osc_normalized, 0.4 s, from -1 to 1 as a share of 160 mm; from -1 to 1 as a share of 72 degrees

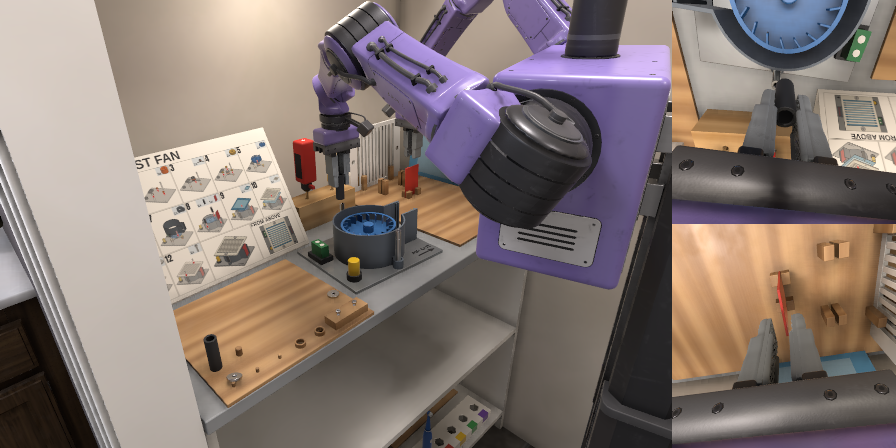R 490 -433 138, 1 -1 -100, 97 -26 1, 17. L 529 -110 159, -1 1 -100, 37 93 0, 19. Base. Camera -16 702 522, 51 -74 -44, -84 -55 -5

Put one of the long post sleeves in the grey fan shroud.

[0.000, 0.000, 0.000, 0.000, 0.000, 0.000, 0.65, 0.007, -0.020, -0.040, 0.002, -0.003, 0.009, 1.00, 0.000, 0.000, 0.000]
